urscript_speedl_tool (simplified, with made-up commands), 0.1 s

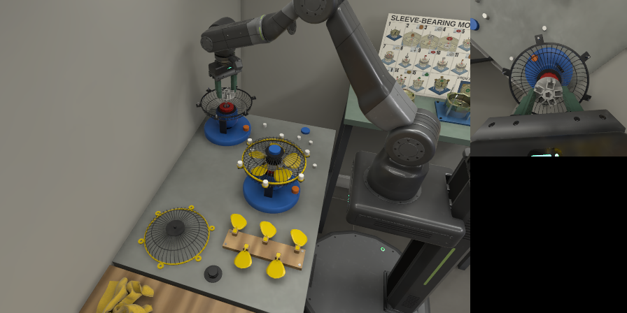R -44 673 1045, 0 100 0, -81 0 -59, 53. Base. Camera 862, -1 69 72, 100 2 0

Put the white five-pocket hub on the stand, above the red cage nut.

speedl(in_tool([0.000, 0.002, 0.006, 0.00, 0.00, 0.00]), a=5)
rq_move(155)
set_base([0.000, 0.000, 0.00])
